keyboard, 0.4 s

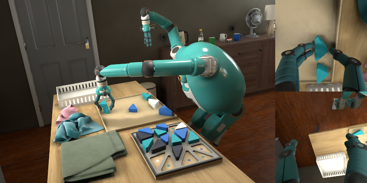R 54 267 1913, 0 100 0, 16 0 -99, 126, tips 0 -75 146, 12 74 147, -12 74 147. L -249 566 1373, 0 100 0, -98 0 -21, 43, tips 0 31 145, 12 -30 146, -12 -30 147. Base. Camera 1361, -3 33 94, 100 9 0

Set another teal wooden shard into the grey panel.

L> x9 thumb 0 -4 0 index 0 4 0 middle 0 5 0
